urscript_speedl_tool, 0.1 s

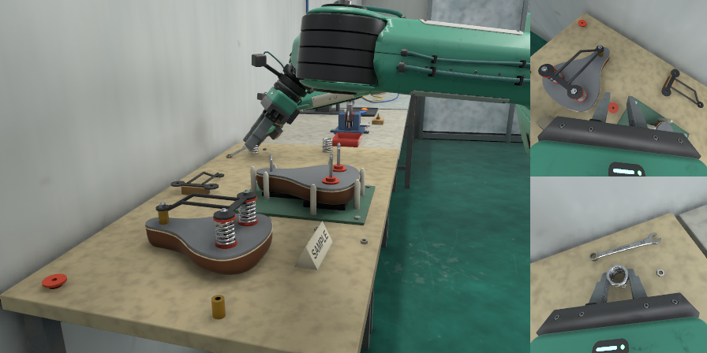R -51 376 1520, -58 74 33, 49 0 87, 35. L -38 223 944, -63 77 -7, -12 0 99, 32. Base. Camera 414, -1 31 95, 100 3 0

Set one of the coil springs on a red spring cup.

speedl(in_tool([-0.017, -0.082, -0.173, 0.08, 0.03, -0.13]), a=5) # right
rq_move(255) # right
speedl(in_tool([0.000, 0.000, 0.000, 0.00, 0.00, 0.00]), a=5) # left
rq_move(182) # left
set_base([0.000, 0.000, 0.00])
